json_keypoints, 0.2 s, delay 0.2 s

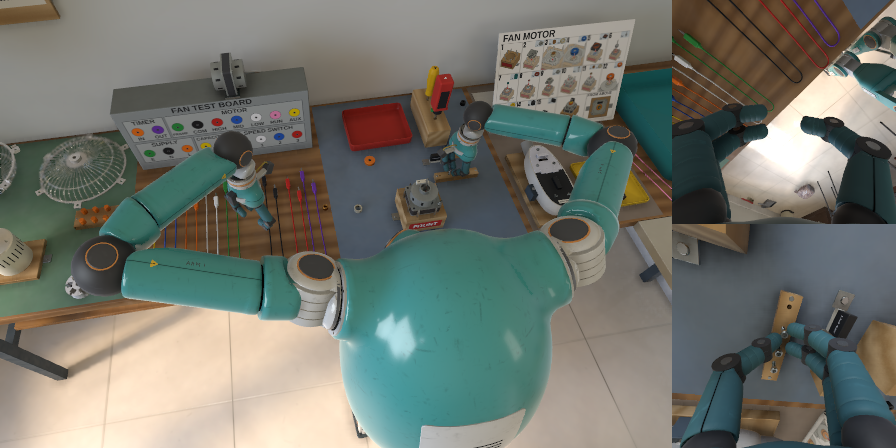R 503 -223 41, 9 3 -100, 94 32 9, 4, tips 0 -11 146, 12 12 148, -12 9 146. L 317 345 202, -1 0 -100, -76 -65 1, 32, tips 0 25 130, 12 -24 131, -12 -24 131. Base. Camera -254 233 1068, 52 -7 -85, -15 -99 -1
{"right": {"points": [492.3, -227.0, 160.9, 491.3, -227.0, 40.3, 513.9, -219.5, 42.5], "thumb": [0.0, -10.9, 146.1], "index": [11.5, 11.7, 147.6], "middle": [-11.5, 8.6, 145.9]}, "left": {"points": [318.4, 345.5, 322.2, 297.0, 328.1, 202.5, 336.6, 361.9, 201.8], "thumb": [0.0, 25.2, 129.6], "index": [11.5, -24.1, 130.6], "middle": [-11.5, -23.8, 131.0]}, "base": [0.0, 0.0, 0.000]}

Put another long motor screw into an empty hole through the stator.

{"right": {"points": [492.4, -226.9, 160.9, 486.6, -228.6, 39.8, 518.8, -217.8, 43.0], "thumb": [0.0, -15.9, 145.6], "index": [11.5, 15.7, 147.1], "middle": [-11.5, 15.1, 146.9]}, "left": {"points": [318.3, 345.3, 322.1, 296.8, 327.9, 202.5, 336.5, 361.7, 201.8], "thumb": [0.0, 25.0, 129.5], "index": [11.5, -24.3, 130.5], "middle": [-11.5, -23.9, 130.9]}, "base": [0.0, 0.1, 0.000]}
